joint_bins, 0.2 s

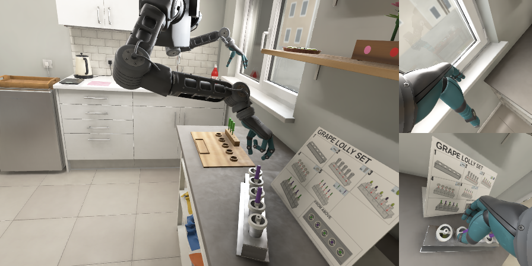R joints -12 54 -16 114 12 -61 64, 445 -393 182, 1 -1 -100, 91 -41 1, 36, tips 15 22 125, 24 72 126, 7 72 125, -10 40 66. L joints -45 39 55 133 64 -74 -3, 323 499 383, 0 0 -100, -100 0 0, 96, tips 15 12 123, 21 -106 124, 4 -106 125, -13 -107 122. Torso joints 635. Base. Camera 334 -1195 553, -12 92 -37, 98 16 8

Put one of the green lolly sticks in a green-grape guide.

135 122 111 138 121 125 118 94 128 128 128 128 128 128 128 128 128 128 128 128 128 128 128 128 128 128 128 255 128 128 128 128 128 128 128 128 128 128 128 128 128 128 128 128
